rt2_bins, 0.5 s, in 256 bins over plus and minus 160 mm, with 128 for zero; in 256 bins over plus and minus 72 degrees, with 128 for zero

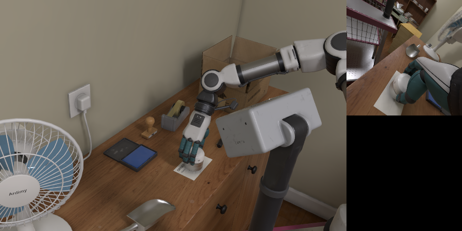R 688 197 46, 1 0 -100, -77 64 -1, 54, tips 14 13 124, 22 81 125, 4 82 125, -12 76 122. Camera -188 502 781, 82 -20 -54, -19 -98 8

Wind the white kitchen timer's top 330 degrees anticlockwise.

0 127 129 128 128 128 34 151 128 128 128 128 128 128 128 128 128 128 128 128
